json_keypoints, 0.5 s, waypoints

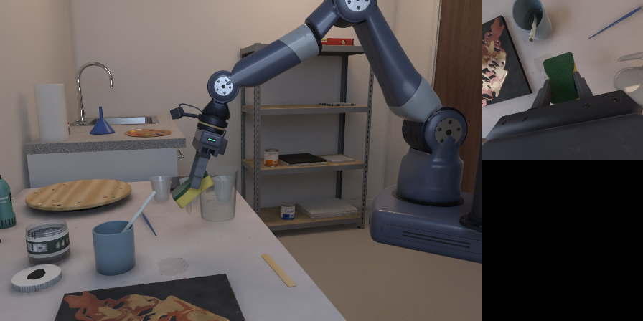R 519 356 170, 22 23 -95, 69 -72 -2, 44. Camera -12 1022 390, 51 -84 -20, -86 -52 -1
{"arm": {"points": [492.2, 328.1, 283.5, 496.5, 378.8, 170.3, 540.7, 333.1, 169.3]}}

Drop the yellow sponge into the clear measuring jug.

{"arm": {"points": [561.7, 280.6, 335.6, 527.5, 293.6, 217.3, 567.5, 246.7, 216.6]}}
